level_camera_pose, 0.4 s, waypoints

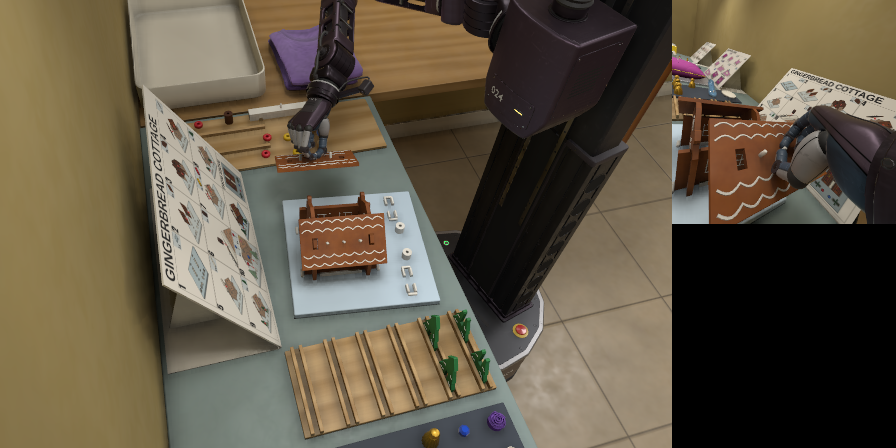R -2 767 754, 8 83 -56, -60 -41 -69, 0, tips 15 31 90, 16 44 91, 5 37 55, -8 35 49, -18 34 44. Base. Camera 1750, 4 79 62, 100 -5 0
R499692439508583444440459431000t500500500i500500500m500500500r500500500l500500500 B500500500

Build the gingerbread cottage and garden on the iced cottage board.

R508694426508576436438454437001t501503498i501497498
